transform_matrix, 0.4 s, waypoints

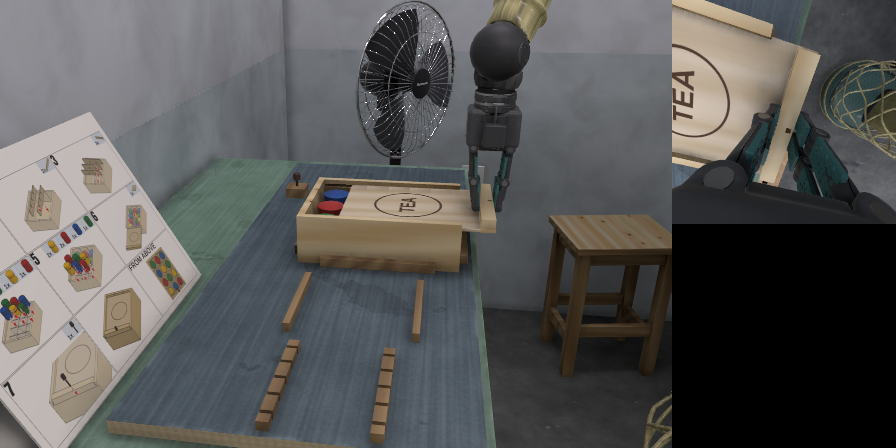R 593 178 112, 0 1 -100, -98 -20 0, 22. Base. Camera 468 1185 469, 33 -86 -38, -93 -36 -1
matrix: 0.201 -0.980 -0.002 0.593 -0.979 -0.201 0.006 0.178 -0.006 0.000 -1.000 0.112; gripper: 0.022
base: 0.000 0.000 0.000

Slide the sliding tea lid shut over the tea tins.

matrix: 0.203 -0.979 0.006 0.632 -0.979 -0.203 0.009 0.187 -0.008 -0.008 -1.000 0.114; gripper: 0.000
